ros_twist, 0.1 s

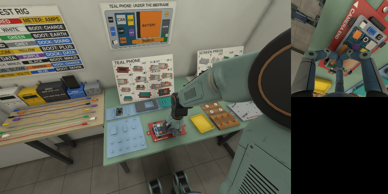R 311 -27 820, 0 0 -100, 100 3 0, 4, tips 0 -13 132, 7 5 132, -7 4 132. Base. Head -14 46. Camera 62 190 1396, 68 -17 -72, -25 -97 0

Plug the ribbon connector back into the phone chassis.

twist: {linear: {x: 0.000, y: 0.000, z: 0.000}, angular: {x: 0.00, y: 0.00, z: 0.00}}
gripper: {position: 0.016}
thumb: {thumb_x: 0.000, thumb_y: -0.010, thumb_z: 0.008}
index: {index_x: 0.021, index_y: 0.011, index_z: 0.007}
middle: {middle_x: -0.021, middle_y: 0.011, middle_z: 0.008}
cmd_vel: {linear: {x: 0.000, y: 0.000}, angular: {z: 0.00}}
head: {pan: 0.00, tilt: 0.00}
